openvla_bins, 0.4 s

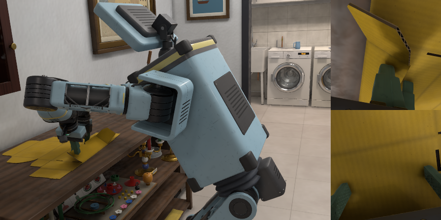R -388 166 1572, -13 95 29, 27 -25 93, 110. L -367 171 1432, 9 82 57, -96 -9 27, 0. Base. Camera 1344, -5 -97 -25

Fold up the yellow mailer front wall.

128 128 128 128 128 128 255 159 108 112 142 119 170 0 128 128 128
